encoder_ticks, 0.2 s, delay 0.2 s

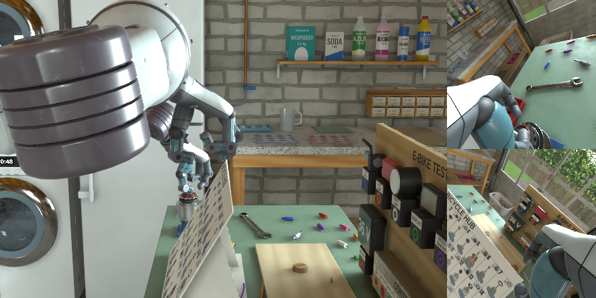R joints 114 54 -84 137 -114 84 -107, 542 -101 350, 0 0 -100, 98 20 0, 25, tips 24 26 133, 25 90 135, 9 54 93. L joints 85 80 -84 121 41 -76 90, 599 468 128, -1 0 -100, -77 -63 1, 14, tips 28 -34 134, 26 -81 135, 9 -54 93. Torso joints 520. Base. Camera 390 -1052 584, 19 96 -21, 98 -19 1
3341,2660,1091,3606,747,3000,830,25,24,26,133,25,90,135,9,54,93,3015,2954,1087,3425,2510,1185,3076,14,28,-34,134,26,-81,135,9,-54,93,520,0,0,2048

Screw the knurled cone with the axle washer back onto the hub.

3343,2656,1091,3608,748,3005,835,25,24,26,133,25,89,136,9,54,93,3005,2981,1091,3444,2505,1195,3078,12,23,-36,133,26,-81,135,9,-54,92,520,0,0,2047
